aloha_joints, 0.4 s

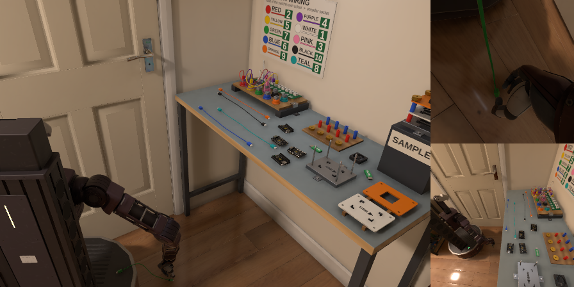R joints -7 54 -51 69 64 -23 -39, 167 -376 36, -34 -35 -87, 60 64 -48, 11, tips 15 22 91, 15 56 91, 6 36 62, -8 33 56, -18 33 50. Torso joints 166. Base. Camera -856 -541 1446, 85 -4 -53, -4 -100 1
[-0.130, 0.937, -0.898, 1.209, 1.109, -0.409, -0.677, 0.14, 0.015, 0.022, 0.091, 0.015, 0.056, 0.091, 0.006, 0.036, 0.062, -0.008, 0.033, 0.056, -0.018, 0.033, 0.050, 0.166, 0.000, 0.000, 0.000]

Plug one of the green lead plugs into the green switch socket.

[-0.119, 0.908, -0.903, 1.159, 1.124, -0.392, -0.701, 0.15, 0.015, 0.022, 0.091, 0.015, 0.056, 0.091, 0.006, 0.036, 0.062, -0.008, 0.034, 0.056, -0.018, 0.033, 0.049, 0.166, 0.000, 0.000, 0.000]
